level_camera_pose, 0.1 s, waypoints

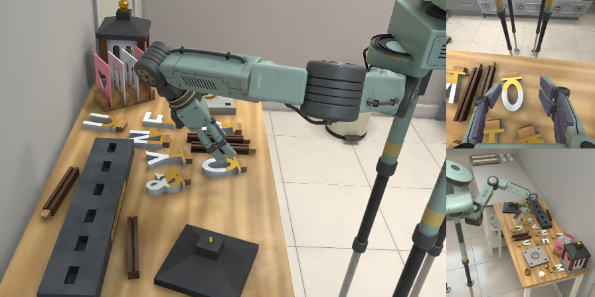R 38 596 911, 58 81 12, 14 4 -99, 71. Base. Camera 1489, 4 55 83, 100 -7 0
R509649478558581512514504401071 B500500500

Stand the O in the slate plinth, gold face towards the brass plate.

R508656484562577516523501403071
